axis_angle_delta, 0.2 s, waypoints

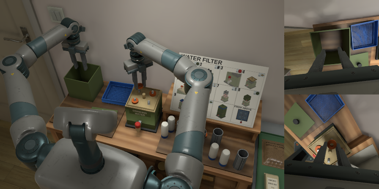R 645 98 215, -1 -1 -100, 74 -67 0, 32. L 696 469 197, 0 0 -100, 6 -100 0, 46. Base. Camera -257 -295 1175, 64 27 -72, 35 -94 -4

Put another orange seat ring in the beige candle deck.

right position: 0.2 0.6 -1.0; rotation: 0.27 -0.40 0.87 0.8; gripper: 2.8
left position: 0.0 -0.2 0.1; rotation: 0.91 -0.07 0.40 0.3
base: 0.0 -0.1 0.0
